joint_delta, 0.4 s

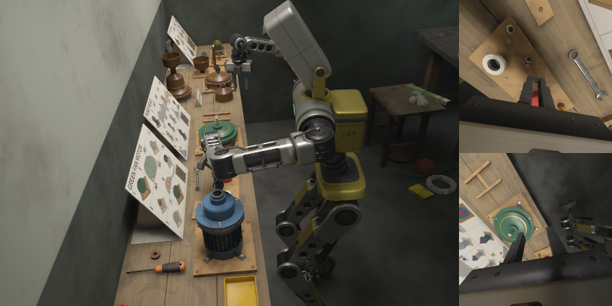R joints 103 88 -81 113 -81 109 -53, 329 -419 282, 0 0 -100, -98 19 0, 44. L joints 82 9 -104 85 83 -75 121, 421 -16 47, 0 0 -100, 69 -73 0, 12. Torso joints 390. Base. Camera 195 1229 1064, 11 -81 -57, -99 -8 -8

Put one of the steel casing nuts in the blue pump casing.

R498502499502499497500500 L609640534688573443575488 T502 B500500500
